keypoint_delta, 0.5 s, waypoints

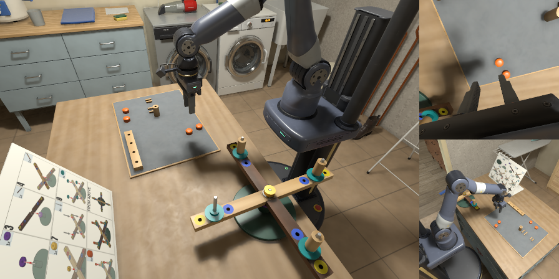R -63 476 693, 0 100 -1, -42 1 91, 38. Base. Camera 636, 1 67 74, 100 -2 0

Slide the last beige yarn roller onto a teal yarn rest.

R369558621501500502499499501 B500500500
